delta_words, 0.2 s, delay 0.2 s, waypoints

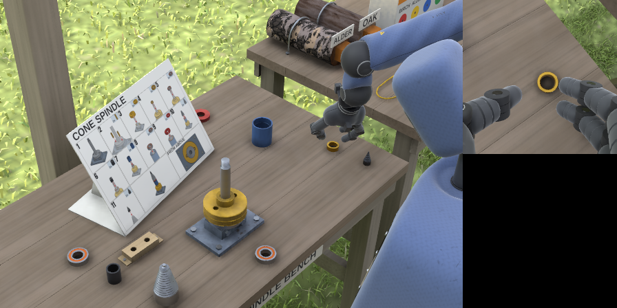R 299 1216 1615, -7 87 49, 99 0 16, 42, tips 0 -33 176, 15 32 178, -15 32 178. Base. Camera 1297, 0 62 78, 100 -1 0

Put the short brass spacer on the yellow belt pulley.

R right 2 down 4 away 4 tipnear 3 tipright 1 open 1t500500500i500500500m500500500 B500500500
